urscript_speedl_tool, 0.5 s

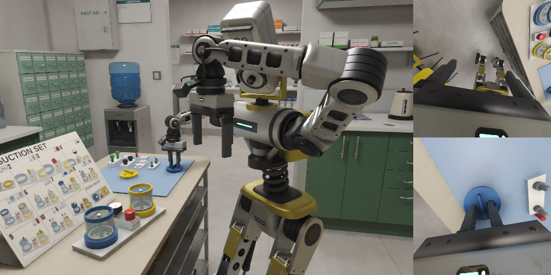R -160 484 1346, 0 100 0, -94 0 33, 26. L 8 188 651, 0 100 0, -53 0 84, 110. Base. Camera 520, 0 25 97, 100 1 0

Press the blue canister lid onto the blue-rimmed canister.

speedl(in_tool([0.000, 0.000, -0.001, 0.00, 0.00, 0.00]), a=5) # right
rq_move(254) # right
speedl(in_tool([0.000, 0.000, 0.000, 0.00, 0.00, 0.00]), a=5) # left
rq_move(0) # left
set_base([0.000, 0.000, 0.000])
